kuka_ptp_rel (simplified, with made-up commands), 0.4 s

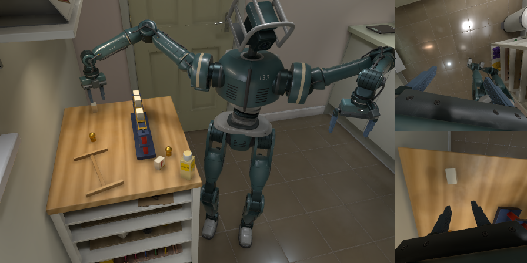R joints 37 126 -73 76 -52 71 84, 128 -721 1087, 3 2 -100, -70 72 0, 46. L joints 14 116 5 119 122 -94 28, 308 382 1209, 0 0 -100, 0 -100 0, 110. Torso joints 471. Base. Camera 1250 3 1845, -78 -15 -61, -20 98 2

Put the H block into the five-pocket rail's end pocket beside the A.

R: PTP_REL {A1 1.92, A2 -6.52, A3 -7.36, A4 -13.70, A5 1.87, A6 -0.30, A7 -4.07}
L: PTP_REL {A1 0.09, A2 -0.12, A3 -0.16, A4 0.01, A5 -0.12, A6 0.01, A7 -0.04}
